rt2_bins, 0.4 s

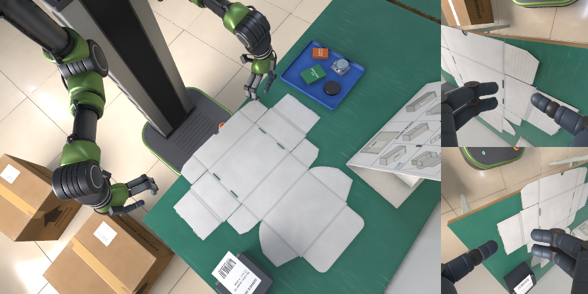R 344 -332 129, 28 46 -84, 14 85 51, 43, tips 0 -31 129, 12 29 131, -12 29 131. L 380 147 69, 30 -47 -83, 8 88 -47, 42, tips 0 30 130, 12 -29 130, -12 -29 130. Base. Camera 627 -229 846, -29 18 -94, 76 64 -11

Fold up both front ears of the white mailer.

0 145 185 123 97 110 131 168 128 128 128 128 128 128 128 128 128 127 128 118 128 128 128 169 128 128 128 128 128 128 128 128 128 128 128 128
